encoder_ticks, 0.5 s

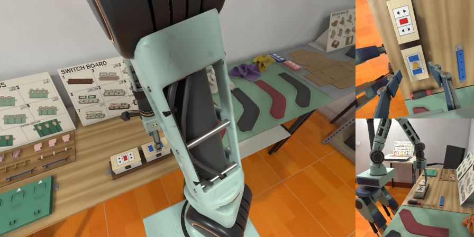R joints -39 17 -33 132 16 35 82, 372 55 118, 0 0 -100, 100 4 0, 77. Torso joints 335. Base. Camera -7 106 688, 60 -25 -76, -38 -93 0
1607,2238,1676,3547,2229,2446,2977,77,335,0,0,2048

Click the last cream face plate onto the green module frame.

1538,2106,1630,3541,2095,2559,3107,138,335,0,0,2048
